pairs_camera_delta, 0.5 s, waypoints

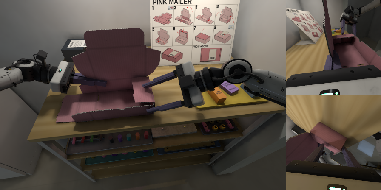R 21 9 470, -84 28 46, 15 95 -29, 79. L -158 -51 542, 94 12 31, 13 72 -69, 3. Head -8 48. Camera 424, 0 -67 -74

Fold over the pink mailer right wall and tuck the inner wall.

R: position x=-2 y=+2 z=+4 rotation rx=+1.6 ry=+8.6 rz=-16.5 grip=-1 | L: position x=+4 y=+3 z=+1 rotation rx=-0.3 ry=+0.3 rz=+0.5 grip=-3 | head pan=+0.0 tilt=-0.1
